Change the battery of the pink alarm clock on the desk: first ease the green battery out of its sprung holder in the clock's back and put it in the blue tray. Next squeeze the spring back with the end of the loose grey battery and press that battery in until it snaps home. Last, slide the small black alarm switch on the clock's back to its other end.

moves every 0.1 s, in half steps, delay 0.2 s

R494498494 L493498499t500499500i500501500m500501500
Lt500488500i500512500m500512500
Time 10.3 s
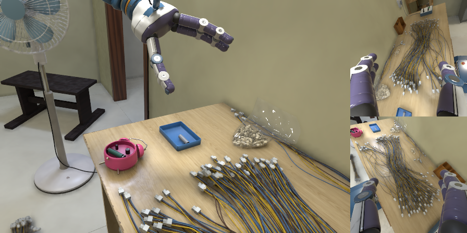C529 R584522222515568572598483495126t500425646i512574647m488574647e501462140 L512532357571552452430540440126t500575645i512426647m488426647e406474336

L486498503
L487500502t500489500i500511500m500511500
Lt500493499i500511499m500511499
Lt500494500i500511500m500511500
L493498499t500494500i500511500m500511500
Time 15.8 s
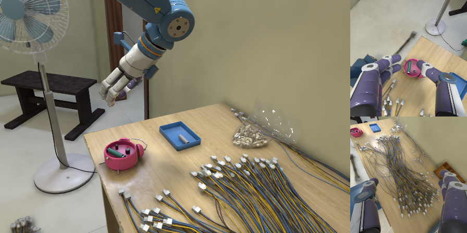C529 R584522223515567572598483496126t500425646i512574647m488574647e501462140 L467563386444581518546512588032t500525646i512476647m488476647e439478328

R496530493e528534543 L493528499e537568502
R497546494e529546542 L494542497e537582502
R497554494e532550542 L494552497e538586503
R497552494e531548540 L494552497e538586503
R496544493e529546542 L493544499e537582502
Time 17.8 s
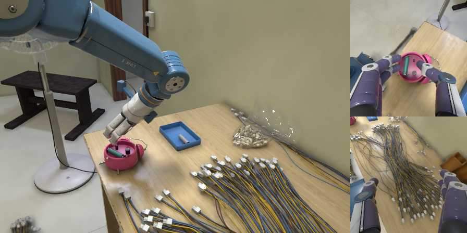C529 R584549223515567572598483496126t500425646i512574647m488574647e502489141 L467591386444581518546512588032t500525646i512476647m488476647e440506328

L483534503
L489524500
L493518499
L496514499
L496508499
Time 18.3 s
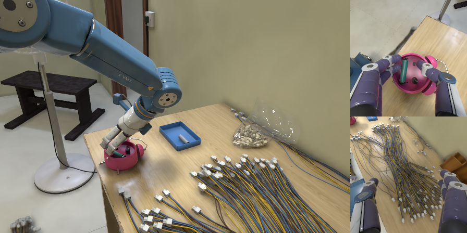C529 R584549223515567572598483496126t500425646i512574647m488574647e502489141 L464601388444581518546513588032t500525646i512476647m488476647e440510331

hold
hold
Lt500494500i500506500
L494502497501498499500t500496499i500502499m500502499
Lt500487495i500509497m500510497
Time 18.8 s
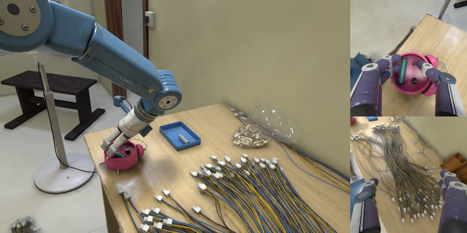C529 R584549222515567572598483496126t500425646i512574647m488574647e502489141 L464602388444581518546513588032t500525646i512476647m488476646e440511331

Lt500479490i500516494m500519494
Lt500471485i500522491m500525491
Lt500474487i500516493m500526490
L494500497t500476488i500511496m500529489
Lt500483492i500506499m500527490
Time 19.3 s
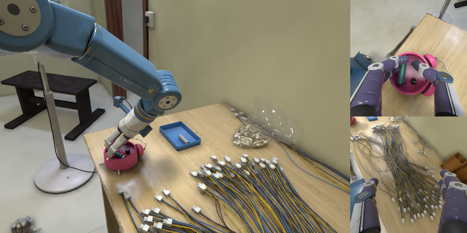C529 R584549223515567572598483496126t500425646i512574647m488574647e502489141 L464603388444581517546512588014t500516643i512493641m488476646e440511331

Lm500528489
Lt500482491
Lt500485493m500521492
Lt500495497i500501499m500507498
L494496497t500500499i500499500m500499500
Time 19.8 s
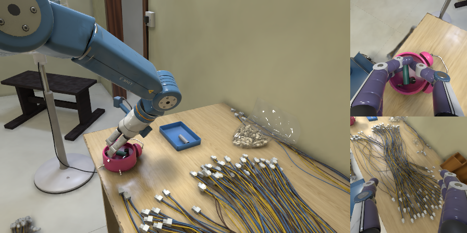C529 R584549223515567572598483496126t500425646i512574647m488574647e502489141 L464603388444581517546513588001t500510642i512501639m488482645e440511331

L494482497501500499500
L494468497500500497500
L494470497497498489500
L494484494494494480500t500502501i500491503m500502500
L494492494494492472500t500505503i500487505m500503501
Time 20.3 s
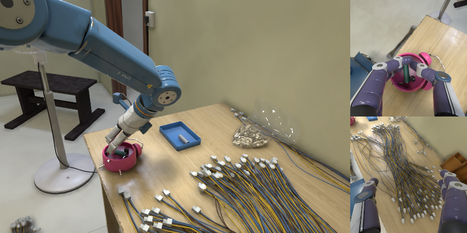C529 R584549223515567572598483496126t500425646i512574647m488574647e502489141 L464599388446582517546512588003t500511641i512500639m488480645e439509331

L496494493492492468500t500506503i500486506m500502501
L494492492492494465500t500506503i500489504
L494494492491494463500
L494494492491492463500i500496501
L494494492491492466500
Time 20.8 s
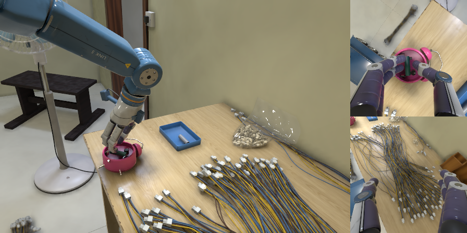C529 R584549223515567572598483496126t500425646i512574647m488574647e502489141 L465598386470595509544506590016t500517645i512485645m488482646e425504334

L494494492491494472500t500501500
L491496492494496478500
L493496493495496485500
L491498495495496490500
L491498495497498494500
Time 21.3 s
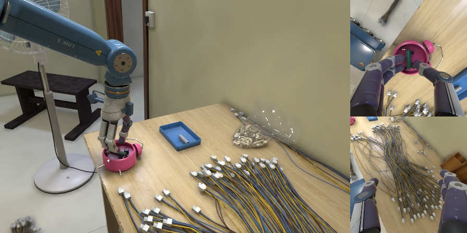C529 R584549223515567572598483496126t500425646i512574647m488574647e502489141 L466598385495600501540501591019t500519645i512483646m488482646e407505338

hold
L491496497
hold
L491498497
L491504497500494500500
L491512497500490500500
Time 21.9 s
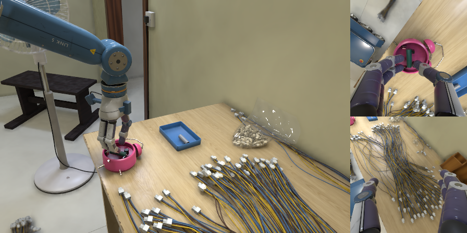C529 R584549223515567572598483496126t500425646i512574647m488574647e502489141 L466598384498600499540501592019t500519645i512483646m488482646e404506338

L491518497500490500500
L490518499500492500500
L491518497
L491516497
L490510496
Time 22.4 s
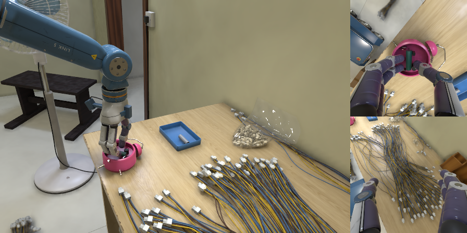C529 R584549223515567572598483496126t500425646i512574647m488574647e502489141 L466601385499600499535501594019t500519645i512483646m488482646e405507339

hold
hold
Lt500496500i500504500m500504500
hold
Lt500496500m500504500
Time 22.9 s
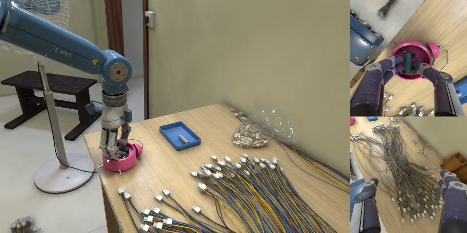C529 R584549223515567572598483496126t500425646i512574647m488574647e502489141 L466604385499600500534501594019t500519645i512483646m488483646e405508340

Lt500496500i500504500m500504500
Lt500496500i500499500m500505500
Lt500499500i500499500m500501500
Lt500496498i500504498m500503498
Lt500491496i500508498m500507497
Lt500488495i500510497m500510496
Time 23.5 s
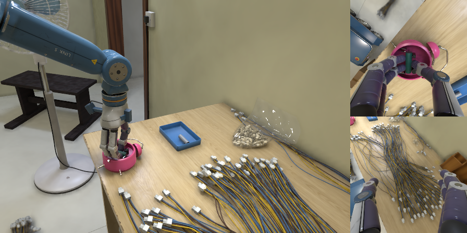C529 R584549223515567572598483496126t500425646i512574647m488574647e502489141 L466603385499600500534501594011t500514646i512485646m488487647e405508340

Li500508497
Li500509497
Lt500489495
hold
L491496497
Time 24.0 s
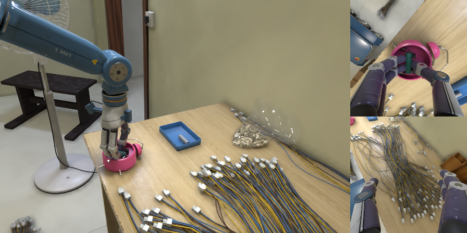C529 R584549223515567572598483496126t500425646i512574647m488574647e502489141 L466604385499600499534501594008t500513645i512487646m488488646e405508340

L491486497
L491474497
L491460497
L494450497501502501500
L504456507504512504500
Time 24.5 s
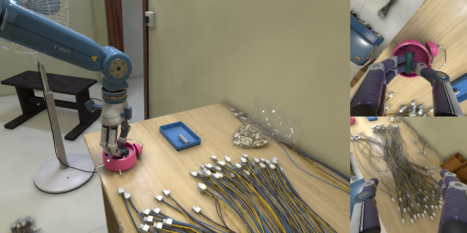C529 R584549223515567572598483496126t500425646i512574647m488574647e502489141 L466601385499600499534501594008t500513645i512487646m488488646e404507339

L513470518507524504500
L522486526510532504500
L523496528511534505500
L523500528513536504500
L523502528513538504500
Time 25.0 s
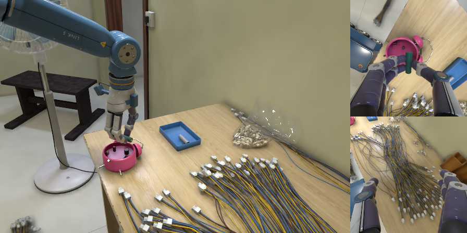C529 R584549223515567572598483496126t500425646i512574647m488574647e502489141 L470593389497600504547498588008t500513645i512487646m488488646e410504337

L523502528513538504500
L522502526513538504500
L522502526513538504500
L520502525513536504500
L522502526514538505500
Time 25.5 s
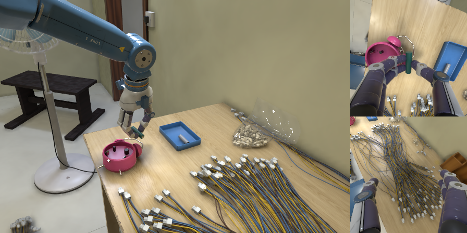C529 R584549223515567572598483496126t500425646i512574647m488574647e502489141 L479594398496598517576492564008t500513645i512487646m488488646e421504335

L519502526514538505500
L519502526513538504500
L520502525513536504500
L520502525514536502500
L520502525513538504500
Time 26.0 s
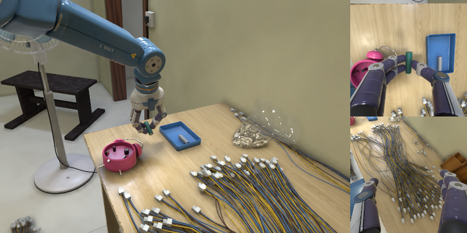C529 R584549223515567572598483496126t500425646i512574647m488574647e502489141 L485595405499596528592490537008t500513645i512487646m488488646e428507335

L519502526513538504500
L519502526513538504500
L521502528514538502500
L522502526513538504500
L520502525513536504500
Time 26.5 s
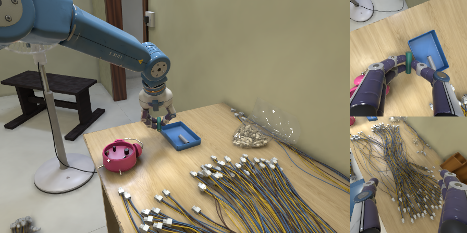C529 R584549223515567572598483496126t500425646i512574647m488574647e502489141 L493597413508592538600492499008t500513645i512487646m488488646e432511335

L521500528513536504500
L518500525513532504500
L515502519511530503500
L509500514509522503500
L503498508507514501500
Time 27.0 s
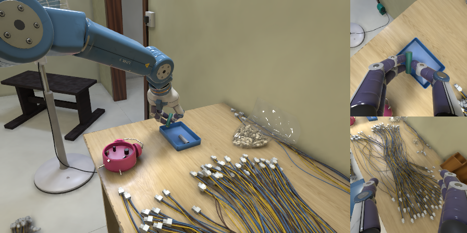C529 R584549223515567572598483496126t500425646i512574647m488574647e502489141 L501598421518588543594497467008t500513645i512487646m488488646e437517336

L500498503504508501500
L497498500503506500500
hold
hold
hold
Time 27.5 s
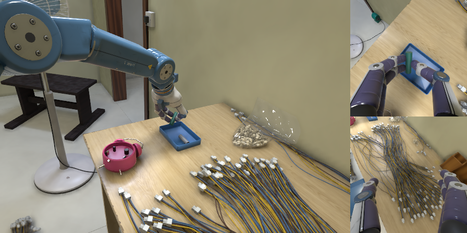C529 R584549223515567572598483496126t500425646i512574647m488574647e502489141 L504598424522587544590500456008t500513645i512487646m488488646e439520337

L487500493500504503500t500491497i500508497m500508497
L487504493500508506500t500493498i500506498m500507498
L486508492500514508500t500494498m500506498
L487510490500518511500t500494498i500505498m500505498
L484512491500522514500i500504498
L484512491500524517500t500495498m500504499
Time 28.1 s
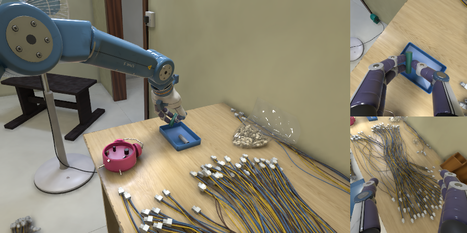C529 R584549223515567572598483496126t500425646i512574647m488574647e502489141 L504599424522588543587502451009t500513645i512487646m488488646e439521337

L484512491500524514500
L486512489500520511500i500504499
L486510492500512508500
L486512492500508506500m500504498
L488516492500504503500t500496498
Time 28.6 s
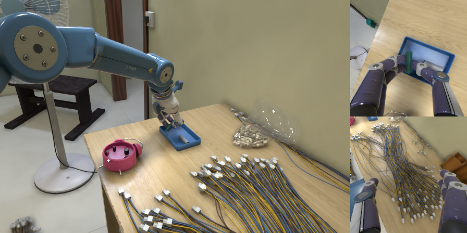C529 R584549223515567572598483496126t500425646i512574647m488574647e502489141 L502603423520590538574512434009t500514645i512487646m488487647e440524338

L488518492t500497499i500503499m500503499
L490510493t500499500i500501500m500501500
Lt500501500i500499500m500499500
Lt500503500i500496500m500497500
Lm500497500
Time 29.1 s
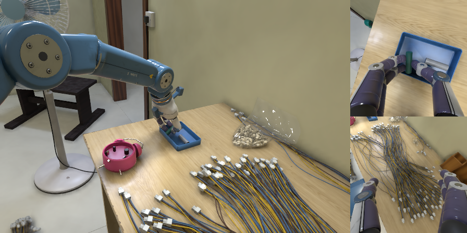C529 R584549223515567572598483496126t500425646i512574647m488574647e502489141 L502608423519591537571514431010t500514646i512487646m488487647e441526338

Li500498500
hold
hold
hold
hold
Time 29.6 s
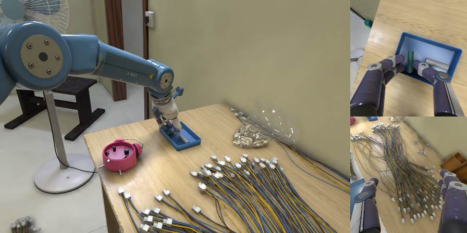C529 R584549223515567572598483496126t500425646i512574647m488574647e502489141 L502608423519591537571514431016t500517646i512484646m488484647e441526338

L490498493501498501500
hold
hold
hold
hold
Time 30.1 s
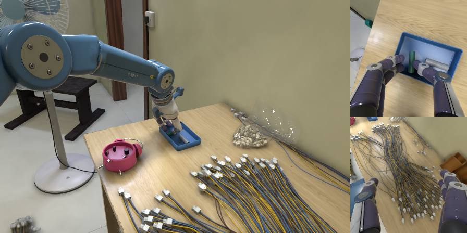C529 R584549223515567572598483496126t500425646i512574647m488574647e502489141 L502608423518591538571514431016t500517646i512484646m488484647e441527338

hold
hold
hold
hold
hold
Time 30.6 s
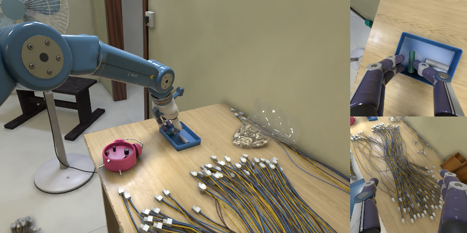C529 R584549223515567572598483496126t500425646i512574647m488574647e502489141 L502608423518591538571514431016t500517646i512484646m488484647e441527338

L491480495
L494466492503494500500t500499500i500501500
L501468487508484500500
L506486479516474501500
L512496476518468501500t500501500
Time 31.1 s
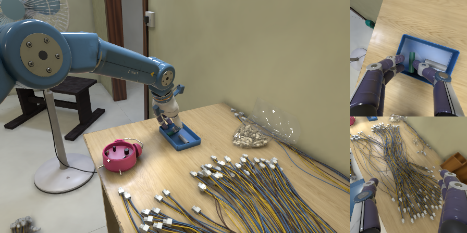C529 R584549223515568572598483496126t500425646i512574647m488574647e502489141 L503605423518591538572514432016t500517646i512484646m488484647e441525338

L515498476521466501500t500501500
L515498476521466501500
L513498474521466501500
L513498474520466499500
L515498476520466499500i500499500
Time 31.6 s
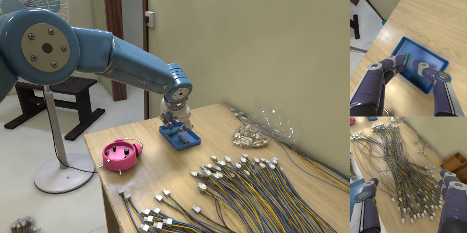C529 R584549223515567572598483496126t500425646i512574647m488574647e502489141 L507603419507584553585523452016t500517646i512485646m488484647e448521332

L511498480517470500500
L507498481514476500500
L500498486511484500500
L494496489508490500500
L491496492
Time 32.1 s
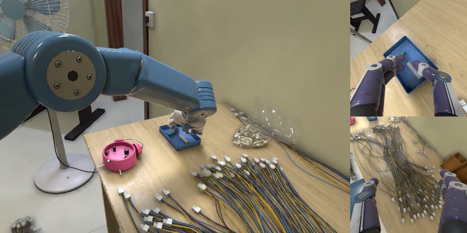C529 R584549223515567572598483496126t500425646i512574647m488574647e502489141 L513603414490574566594528483016t500517646i512484646m488484647e458527325

L490496493
L489498495500498500500
L489496495
hold
hold
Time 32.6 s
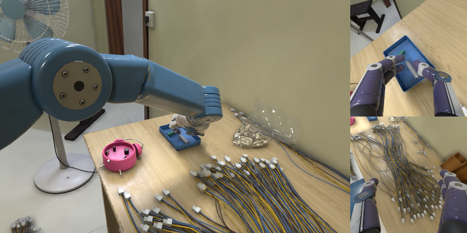C529 R584549223515567572598483496126t500425646i512574647m488574647e502489141 L513603414487572568595528488016t500517646i512484646m488484647e460529324

hold
L490506493
L490514493501498501500
L490518493
L488516492t500495500i500505500m500505500
L488512492
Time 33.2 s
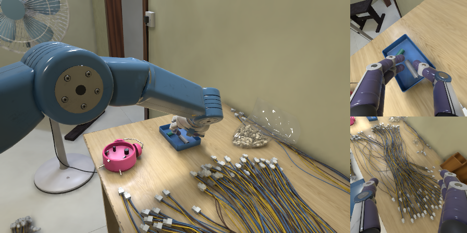C529 R584549223515567572598483496126t500425646i512574647m488574647e502489141 L513605414486572568595529489016t500517646i512484646m488484647e461530324

L487510493t500495500m500505500
L489504495t500495500i500505500m500506500
Lt500497500i500505500m500501500
Lt500501500i500505500
Lt500501500i500505500
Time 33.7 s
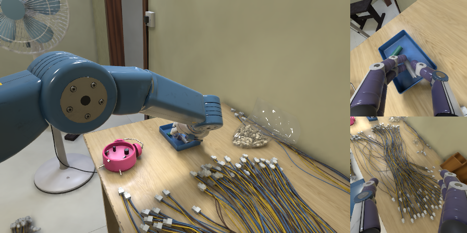C529 R584549223515567572598483496126t500425646i512574647m488574647e502489141 L514609413486572568595529489006t500512646i512489647m488488647e462533324

Lt500497499i500501500m500504499
Lt500493498i500502499m500506498
Lt500490496i500504497m500509497
hold
L487498496501504499500t500493497i500502499
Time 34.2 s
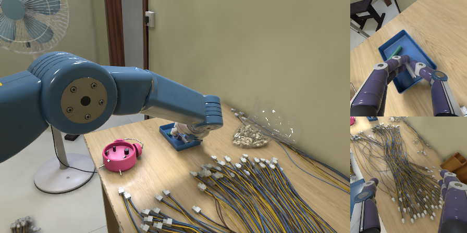C529 R584549223515567572598483496126t500425646i512574647m488574647e502489141 L514609413486572568595529489002t500510646i512494646m488488647e462533324

L487498496501510499500t500495498m500508497
L487498499500518500500i500499500
L486498500500522500500t500496498i500499500
L486498500500526500500t500496499
L487498499500528500500t500497499
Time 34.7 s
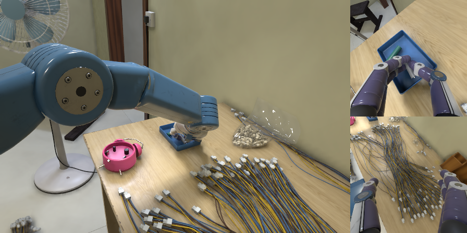C529 R584549222515567572598483496126t500425646i512574647m488574647e502489141 L513609413491572569594529483000t500508645i512496645m488487648e460530325

L489498500500526500500m500507498
L489498500500522500500i500499501
L487500499500516500500
L489500497501512499500
L490500496
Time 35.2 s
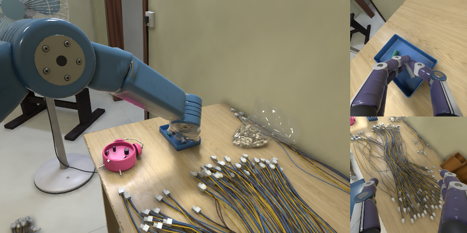C529 R584549223515567572598483496126t500425646i512574647m488574647e502489141 L513609414506572569588529462000t500508645i512496645m488487648e454522328

hold
hold
Lt500498499i500499500m500506498
Lt500502499i500496500m500503498
Lt500506501i500492501m500499499
